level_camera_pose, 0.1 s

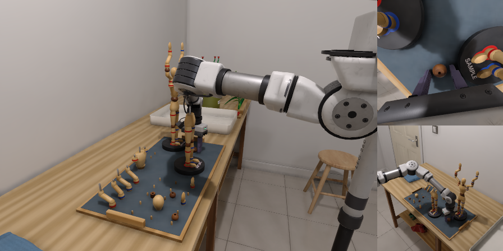R 32 455 961, 2 100 -1, -83 2 56, 46. Base. Camera 486, 0 34 94, 100 -1 0
R508614490502600499417502556046 B500500500

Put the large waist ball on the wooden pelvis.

R508615490501600499417502556046
